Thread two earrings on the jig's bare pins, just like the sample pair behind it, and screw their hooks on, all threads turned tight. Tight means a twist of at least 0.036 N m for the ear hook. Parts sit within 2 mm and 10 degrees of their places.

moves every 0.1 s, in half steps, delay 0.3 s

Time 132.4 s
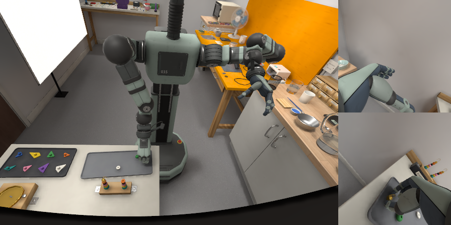C543 R491663347500600500506500400009t513524604i513555605m505537563r492534556e467550378 L586580357443552437423492563080t513510603i518411604m503411605r489410602e640565443

Ri500496500
Rt500504500i500496500
Rt499504500i500495500
Rt500503499i500497499m500500499r500500499
Rt500507497i501493497m501500497r500500498
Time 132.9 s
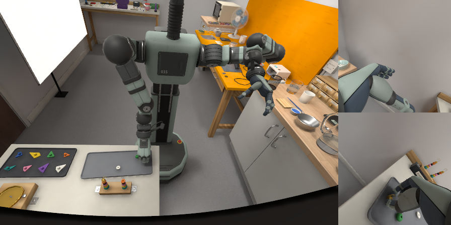C543 R491663347500600500506500400003t513528604i513551605m505537563r492534556e467550378 L586580357443552437423492563080t513510603i518411604m503411605r489410602e640565443

Rt502511496i502490496r500500497
Rm500500497
Ri502490497m500500497r500500498
Rr500500498
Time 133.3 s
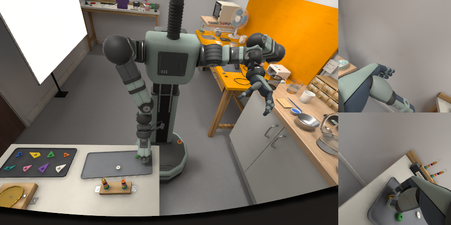C543 R491663347500600500506500400002t512529604i513549605m505537561r492534555e467550378 L586580357443552437423492563080t513510603i518411604m503411605r489410602e640565443

Rm500500497r500500498
R498496502
R496478499i501490496m500500497r500500498
R491460492500498500500
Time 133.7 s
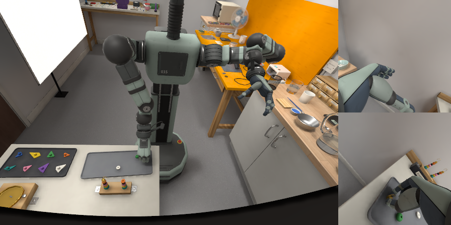C543 R491663347500600500506500400001t513529604i514549605m505537558r492534552e467550378 L586580357443552437423492563080t513510603i518411604m503411605r489410602e640565443

R477450465500490500500
R460448435500484498500t501511497m500500498r500501498
R449448418500482498500
R445446411500480500500
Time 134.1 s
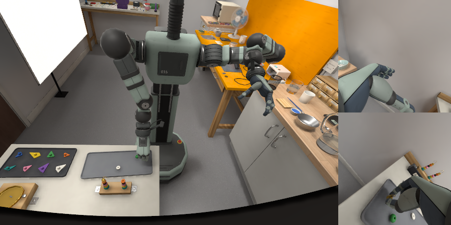C543 R490657345500600500508500400001t513529604i514549605m505537555r492534550e465546380 L586580357443552437423492563080t513510603i518411604m503411605r489410602e640565443

R449446412500478500500
R453450419498480500500m500501499r500501499
R462462439498484500500
R473474462500490500500
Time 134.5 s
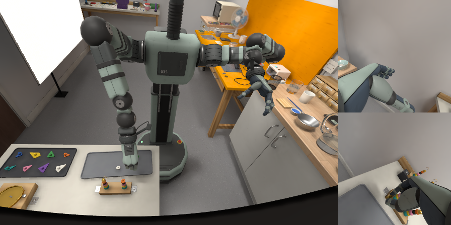C543 R480646327500600500522500402001t513529604i513549605m505537553r492535548e451540384 L585580357443552437423492563080t513510603i518411604m503411605r489410602e640565443

R486486481
hold
hold
hold
